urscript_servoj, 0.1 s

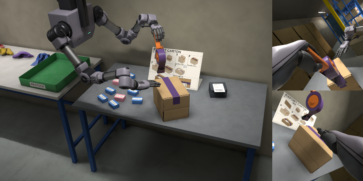R joints 33 1 78 50 -80 -56, 638 -121 988, 17 30 -94, 45 82 35, 25, tips 56 104 74, 30 140 101, 5 148 109, -20 143 100, -44 122 85. L joints 24 33 121 73 -68 -16, 559 221 1214, 38 -45 -80, -54 59 -59, 16, tips 15 -35 124, 22 -65 125, 5 -66 126, -12 -60 122, -31 -61 109. Torso joints 541. Base. Camera 1409 -1553 2043, -43 73 -54, 88 47 -7
servoj([0.5837, 0.0206, 1.3644, 0.8673, -1.3936, -0.9843]) # right
rq_move(189) # right
set_thumb([0.056, 0.104, 0.074]) # right
set_index([0.030, 0.140, 0.101]) # right
set_middle([0.005, 0.148, 0.109]) # right
set_ring([-0.020, 0.143, 0.100]) # right
set_little([-0.044, 0.122, 0.085]) # right
servoj([0.4185, 0.5693, 2.1076, 1.2684, -1.1891, -0.2837]) # left
rq_move(213) # left
set_thumb([0.015, -0.035, 0.124]) # left
set_index([0.022, -0.065, 0.125]) # left
set_middle([0.005, -0.066, 0.126]) # left
set_ring([-0.012, -0.060, 0.122]) # left
set_little([-0.031, -0.061, 0.109]) # left
set_torso([0.541])
set_base([0.000, 0.000, 0.0000])

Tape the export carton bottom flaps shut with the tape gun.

servoj([0.5440, 0.0659, 1.5122, 0.9010, -1.4729, -0.8993]) # right
rq_move(181) # right
set_thumb([0.056, 0.104, 0.075]) # right
set_index([0.031, 0.142, 0.098]) # right
set_middle([0.005, 0.151, 0.105]) # right
set_ring([-0.020, 0.144, 0.098]) # right
servoj([0.4809, 0.5120, 2.0928, 1.2307, -1.2445, -0.2650]) # left
rq_move(253) # left
set_thumb([0.022, -0.069, 0.107]) # left
set_index([0.020, -0.046, 0.118]) # left
set_middle([0.005, -0.056, 0.122]) # left
